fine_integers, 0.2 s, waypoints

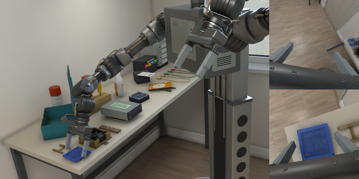R 682 -32 812, 39 21 -89, 47 -88 0, 106. L 373 459 1256, 64 3 -76, 2 -100 -2, 110. Base. Camera 790 1183 1520, -30 -88 -35, -93 36 -10
68245,-3214,81173,-28600,-7215,-6782,10600,37272,45907,125602,-29268,-159,-10686,11000,0,0,0

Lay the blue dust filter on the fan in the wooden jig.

68167,-3176,80477,-28592,-7221,-6786,10600,37263,45901,125606,-29265,-161,-10681,11000,0,0,-1
